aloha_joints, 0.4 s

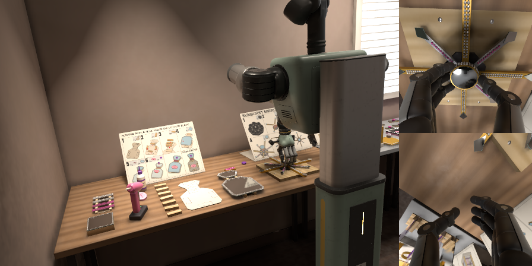R joints 94 64 -113 115 -71 -7 94, 429 -341 87, -1 1 -100, 70 71 0, 21, tips 0 -20 145, 23 18 146, 0 18 146, -23 19 147. L joints 98 -10 -124 100 -54 3 15, 374 -84 50, -1 0 -100, 100 -5 -1, 52, tips 0 33 144, 23 -29 146, 0 -36 147, -23 -28 146. Torso joints 760. Base. Camera -828 753 605, 92 -29 -25, -32 -94 -10
[1.710, -0.179, -2.158, 1.741, -0.939, 0.045, 0.270, 0.41, 0.000, 0.033, 0.144, 0.023, -0.029, 0.146, 0.000, -0.036, 0.147, -0.023, -0.028, 0.146, 1.632, 1.119, -1.977, 2.013, -1.238, -0.119, 1.649, 0.16, 0.000, -0.020, 0.145, 0.023, 0.018, 0.146, 0.000, 0.018, 0.146, -0.023, 0.019, 0.147, 0.760, 0.000, 0.000, 0.000]

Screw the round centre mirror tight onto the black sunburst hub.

[1.716, -0.183, -2.159, 1.745, -0.940, 0.045, -0.564, 0.29, 0.000, 0.018, 0.141, 0.023, -0.023, 0.145, 0.000, -0.022, 0.145, -0.023, -0.022, 0.145, 1.635, 1.119, -1.976, 2.015, -1.242, -0.116, 1.651, 0.17, 0.000, -0.021, 0.145, 0.023, 0.018, 0.146, 0.000, 0.019, 0.146, -0.023, 0.018, 0.147, 0.758, 0.000, 0.000, 0.000]
